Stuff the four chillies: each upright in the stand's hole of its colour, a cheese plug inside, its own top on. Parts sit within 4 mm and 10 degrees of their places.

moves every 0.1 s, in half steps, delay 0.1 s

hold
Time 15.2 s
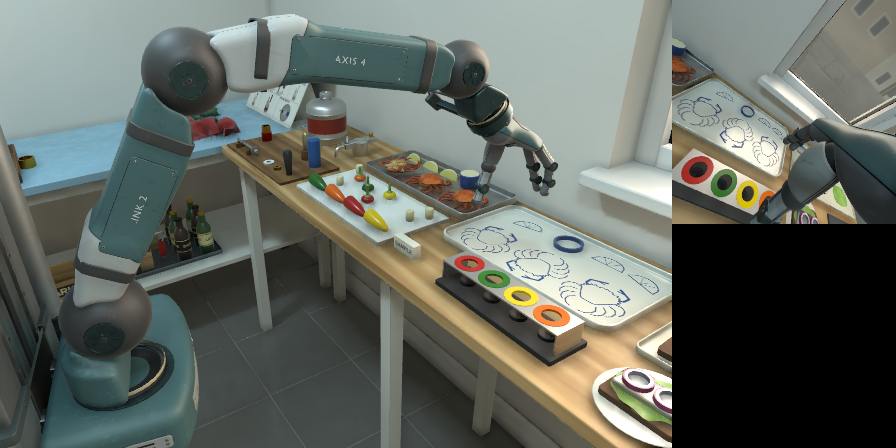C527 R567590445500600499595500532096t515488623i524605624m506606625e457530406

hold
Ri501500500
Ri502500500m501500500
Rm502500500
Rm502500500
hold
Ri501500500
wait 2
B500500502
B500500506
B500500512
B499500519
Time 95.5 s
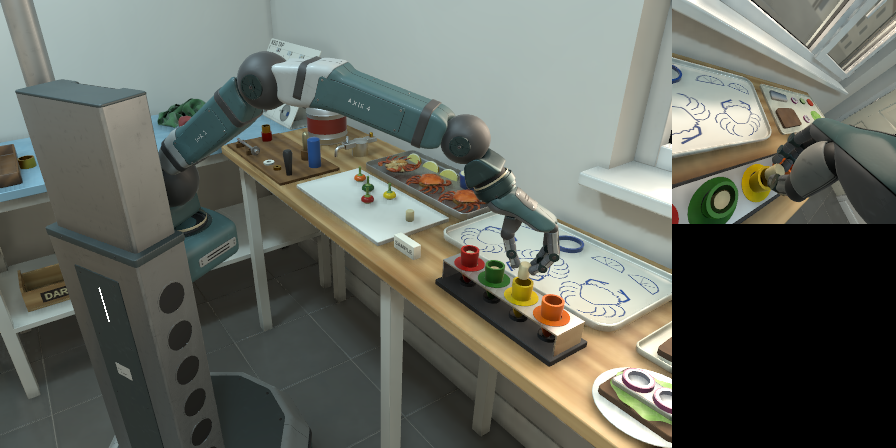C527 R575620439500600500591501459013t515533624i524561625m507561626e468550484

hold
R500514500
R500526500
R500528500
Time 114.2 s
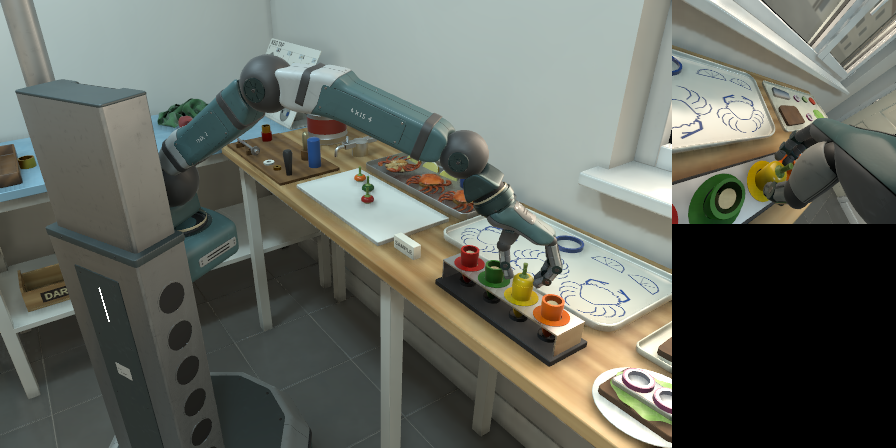C527 R575625439500600500591500459037t515520624i524571625m506572626e469552483

R494476513500498500500m500505500
R486464533500496500500t500499500i500502500
R470468563500492500500
R459482590500490500500
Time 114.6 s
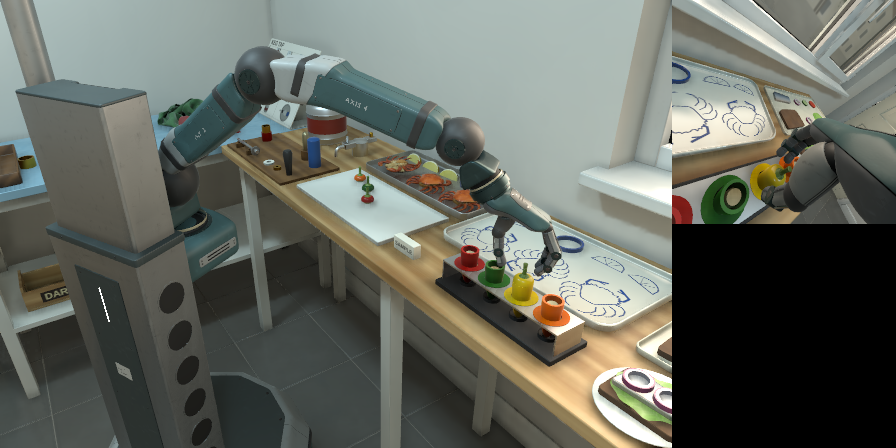C527 R573620446500600500592499461045t515516624i524576625m506577626e465546487

R455494607500486502500
R455500609500486502500
R455504611500484502500
R455506611502484500500
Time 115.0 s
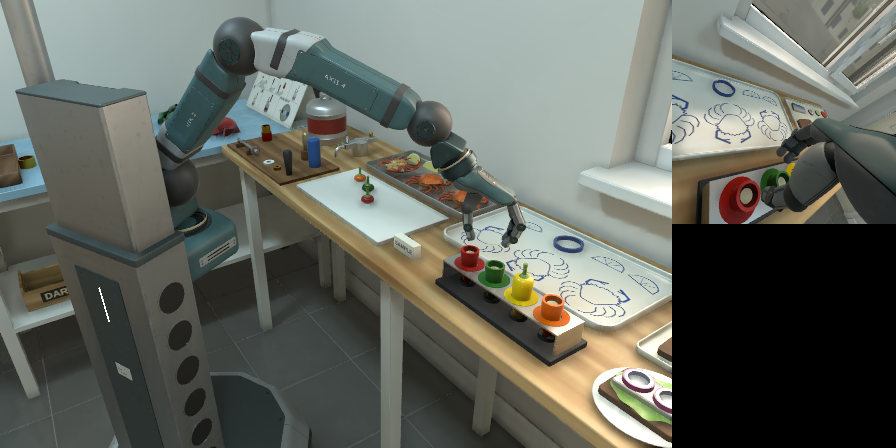C527 R564619465500600500595499470045t515516624i524576625m506577626e458538494

R455508611502484500500
R455510611502482502500
R455510611500480502500
R455512611500480502500
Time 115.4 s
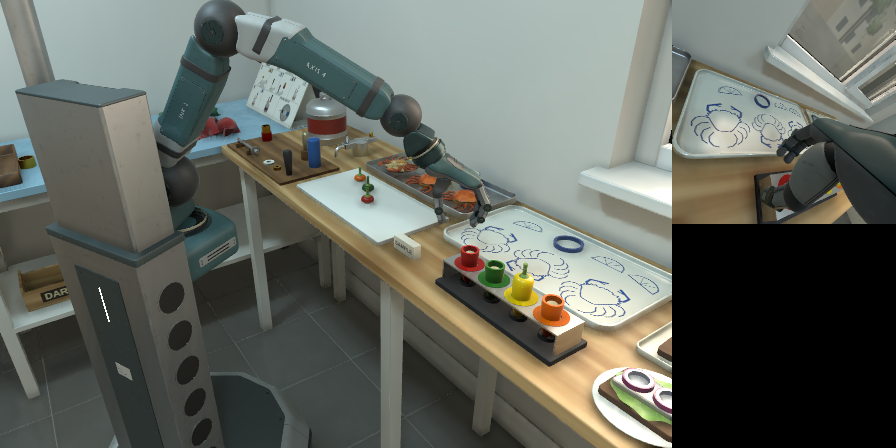C527 R554621489500600500599500484045t515516624i524576625m506577626e446530504

R454512613500480500500
R454512613502480500500
R454512613502478500500
R454514613500476502500
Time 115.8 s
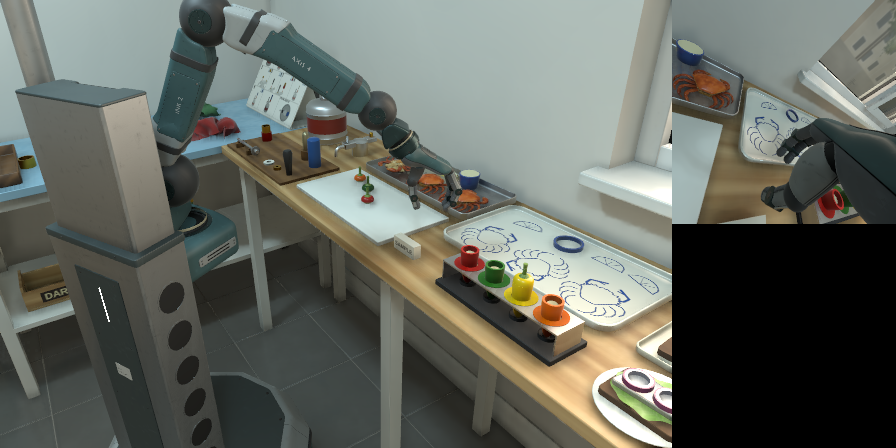C527 R545623509501600500600499496045t515516624i524576625m506577626e441527508

R455514611500476502500
R454514613502476500500
R454514613502476500500
R454514613502474500500
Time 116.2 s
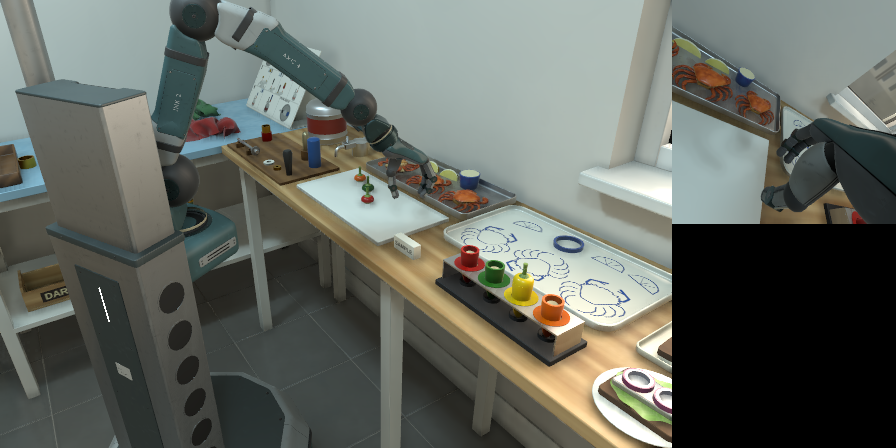C527 R536626531500600500599500514045t515516624i524576625m506577626e435525513

R452514613500474502500
R452514613500474500500
R452516615502474500500
R454514615502474500500
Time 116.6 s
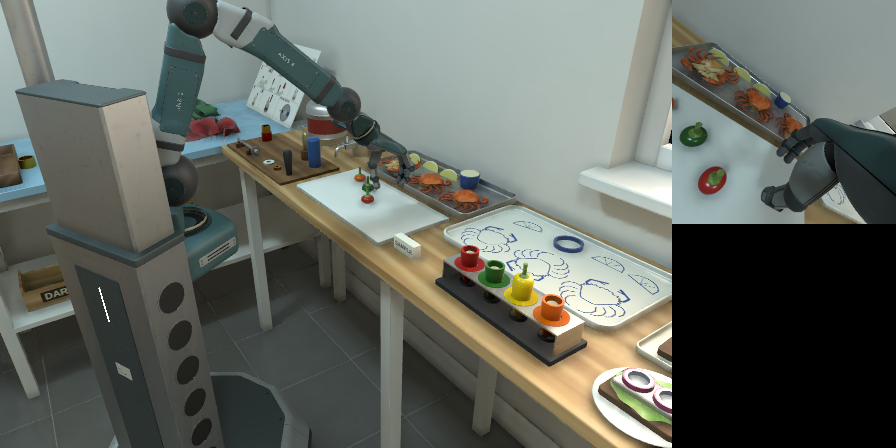C527 R527629553500600500595500532045t515516624i524576625m506577626e433524517

R455514609500474500500
R458512600500476500500
R466508581502482500500
R477504560502488502500
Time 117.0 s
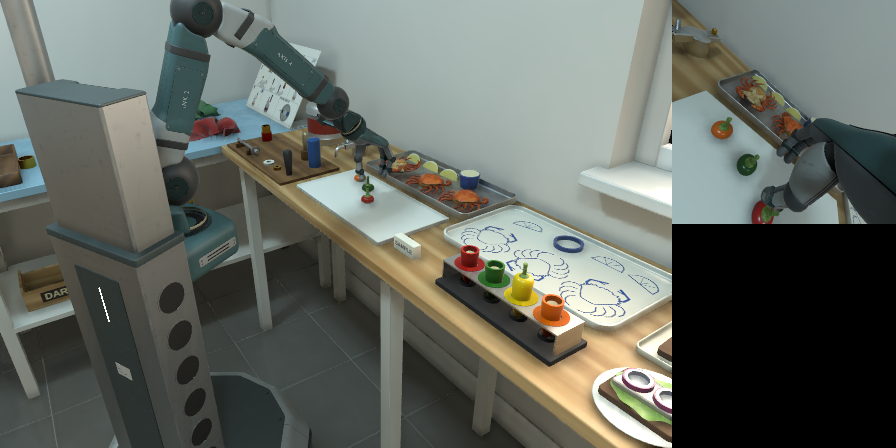C527 R518632573500600499588500548045t515516624i524576625m506577626e433525523

R486502535
hold
hold
hold
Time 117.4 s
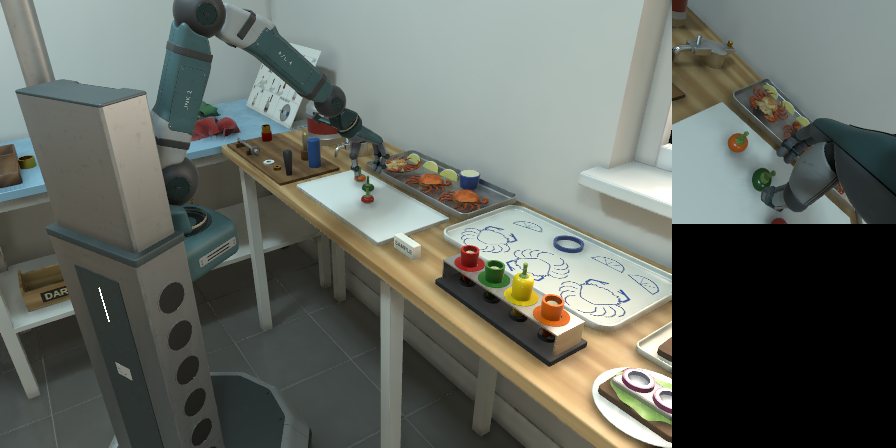C527 R516632579500600500586500551045t515516624i524576625m506577626e434526525

R500528502t500506500i500496500m500494500
R500552500
R500556500i500496500m500494500
R500538500t500504500i500496500m500494499
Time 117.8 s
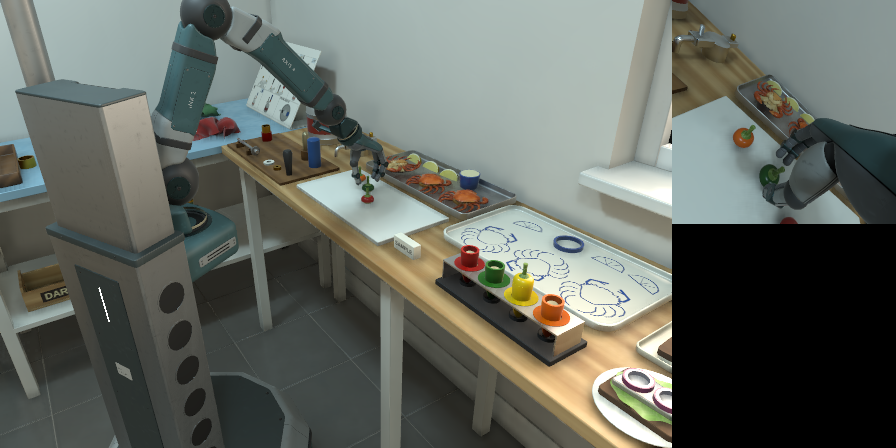C527 R516640579499600500586501551036t515521624i524573625m506571626e438528528

R500520500500498498500t500504500i500496500m500494500
Rt500504500i500496500m500495500
R500500500500500500500t500499500i500496500m500500501
Rt500499500i500496501m500501500
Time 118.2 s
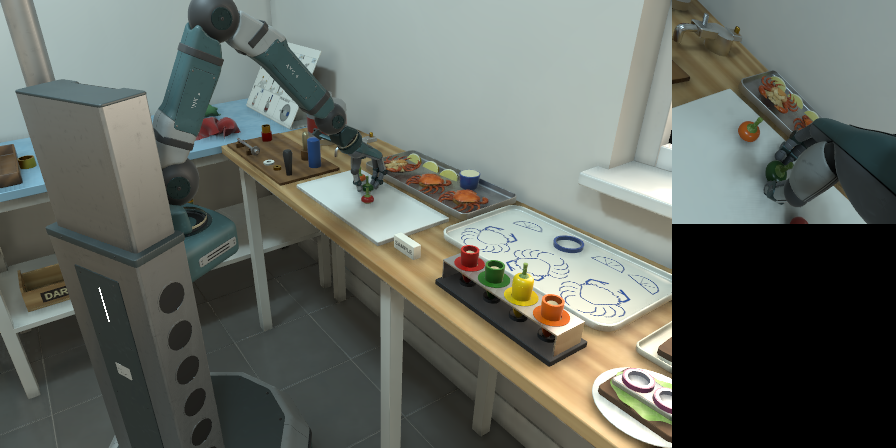C527 R516643579500600500585500552029t515524625i524569625m506567626e439528528

Ri500496500
Ri500498500m500500499
Rt500506499m500496499
hold
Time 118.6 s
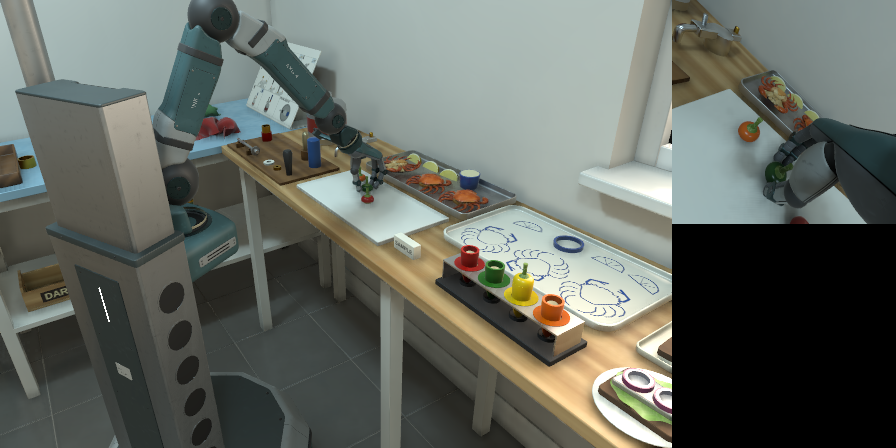C527 R516643579500600500586500552030t515522625i524566626m506568625e439528528

R500498500
R500492498i500498499
R503472492500502500500
R508454481500504500500
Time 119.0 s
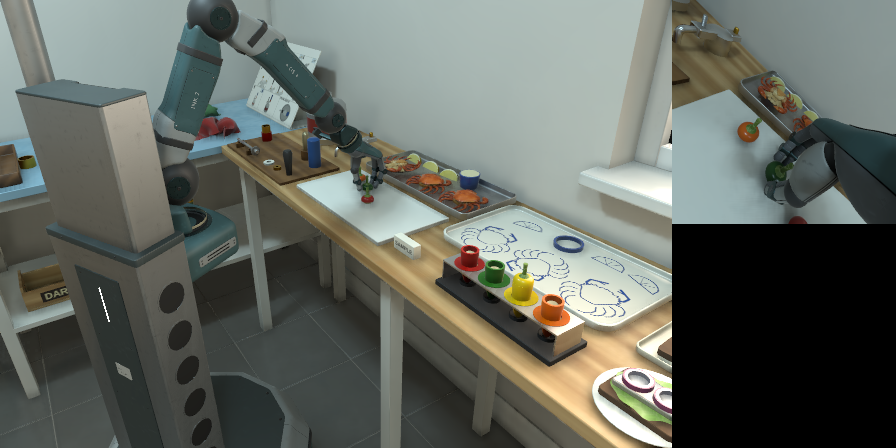C527 R516640579500600500586500551028t515523624i524566625m507566625e438528527

R520446454500512500500
R531448425500518500500
R540456404500524500500
R543466394500526500500
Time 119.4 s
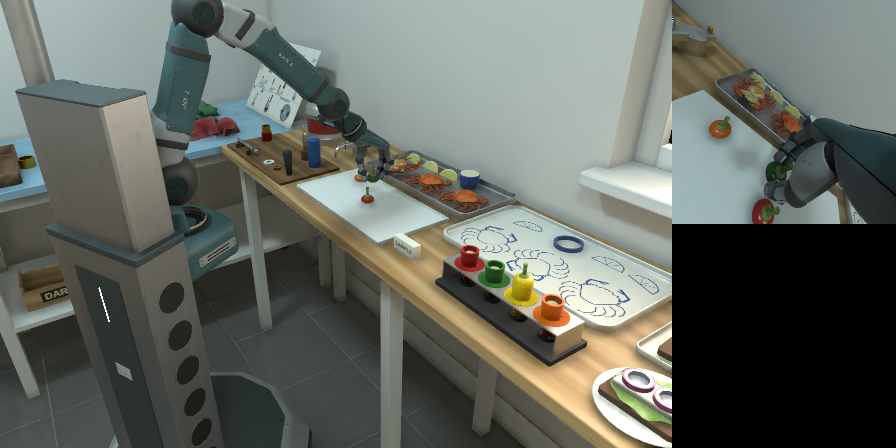C527 R521630566500600500591500541028t515524624i524566625m507566625e432525521

R545476391498526500500
R548480387498526500500
R548482385498526500500
R548486385500526500500
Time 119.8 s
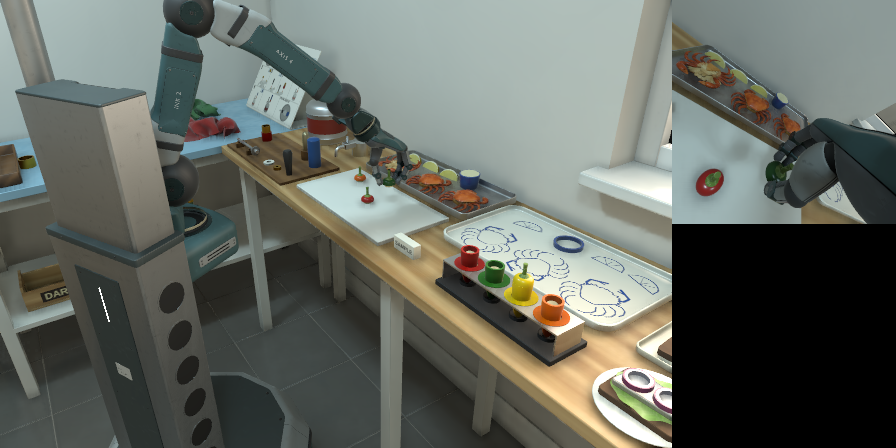C527 R530625544500600500597500523028t515524624i524566625m507566625e432524516

R546488385500526500500
R546490385500526500500
R546492383498526500500
R548492383498524500500
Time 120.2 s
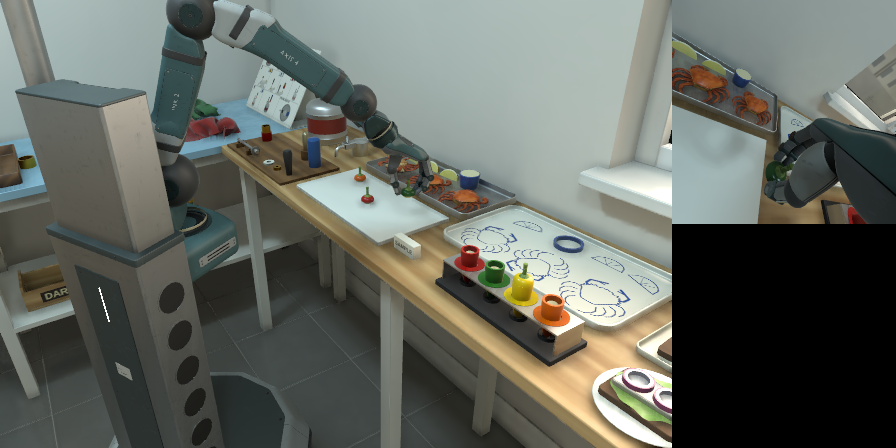C527 R539623522500600501600500505028t515524624i524566625m507566625e435525512

R546494383498524500500
R546494383498524498500
R546496385498522498500
R546496385498520500500
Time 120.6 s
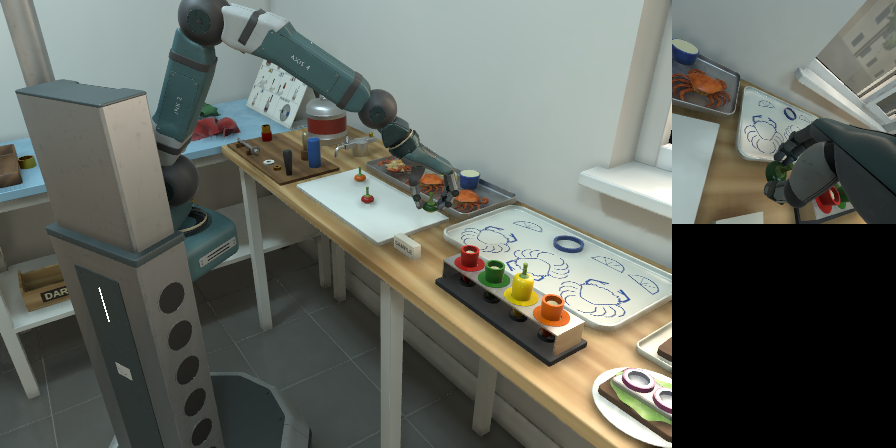C527 R548622502500600500600500490028t515524624i524566625m507566625e440527508

R546498385498520500500
R544498384500520500500
R544498386500520500500
R544498386498518500500t501505499m500497499
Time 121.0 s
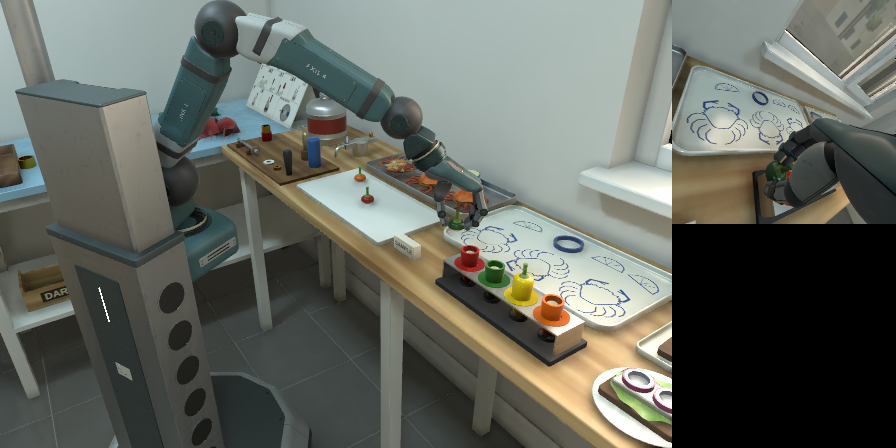C527 R558621476499600501597501475028t515524624i524566625m507566625e451532500

R541500392498516498500
R538500402498514498500
R529500423498510500500
R521500444498508500500
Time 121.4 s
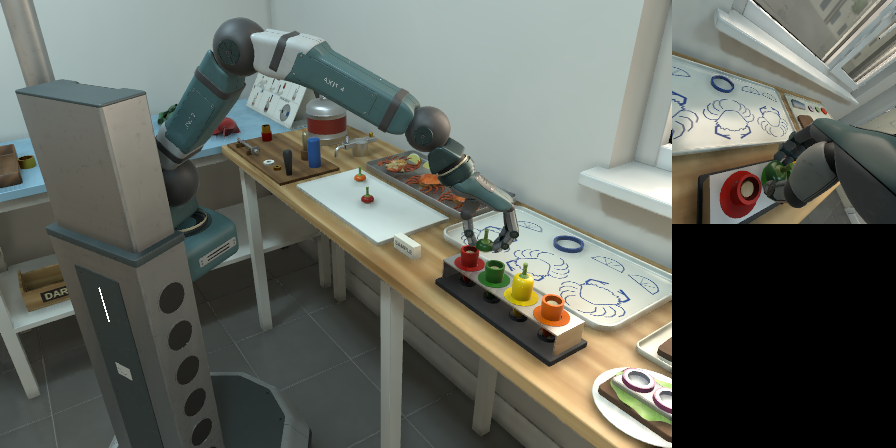C527 R566621457499600500594501465027t516524624i524566625m507566625e459539492

R510500469
hold
hold
hold
R500510500
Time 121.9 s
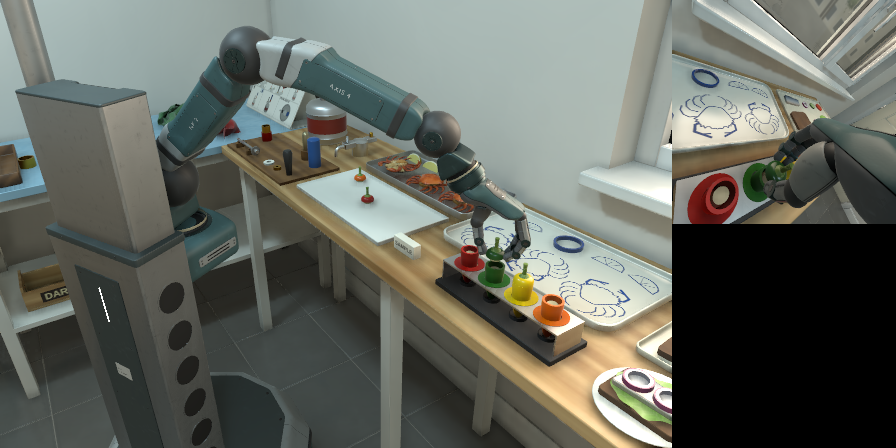C527 R567621453500600500593500464027t516524624i524566625m507566625e461541490

R502520500
R502524500
R502518500
hold
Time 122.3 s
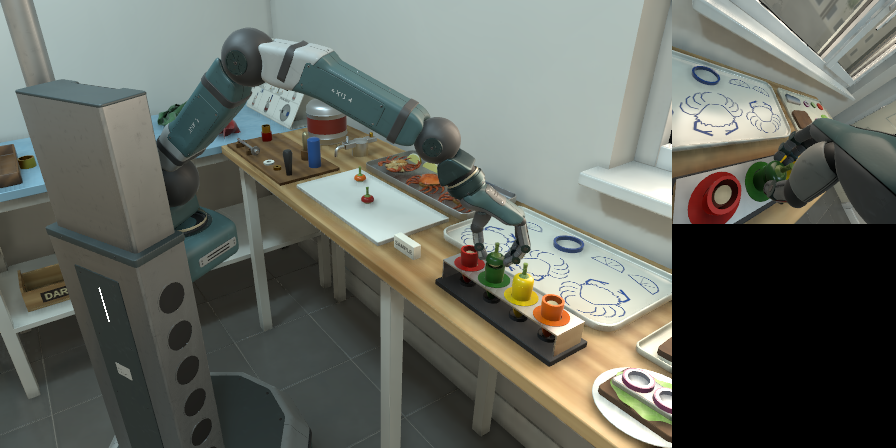C527 R567624453500600500593500464027t516524624i524566625m507566625e462542490

R500502500500500500500
hold
hold
Rt500502500i500499500m500498500
R500498500t501500500i500499500m500499500
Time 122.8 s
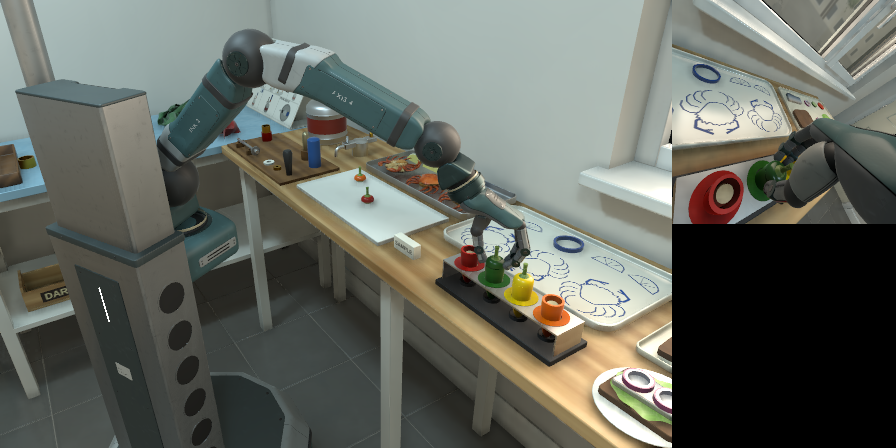C527 R567625453500600500593500464028t516524624i524566625m507566626e462542490

Rt500498500i500502500m500502500
R500498500t500496500i500505500m500505500
R500496500t499492500i500511500m500512500
R500488500t499494500i500509500m500509500
